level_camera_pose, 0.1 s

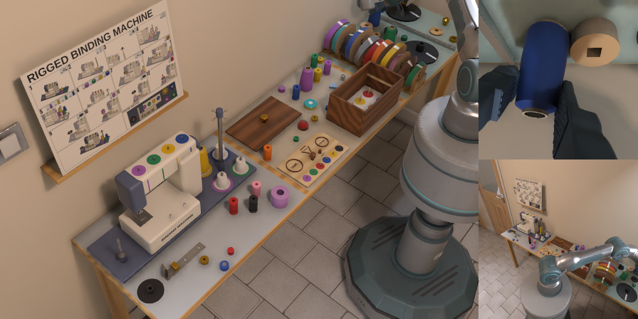R 585 1260 2035, -36 76 53, -88 -9 -47, 41. Base. Camera 1341, 0 74 68, 100 0 0
R646815759464576553412491453041 B500500500

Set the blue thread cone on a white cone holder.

R646810759464576554413492452031
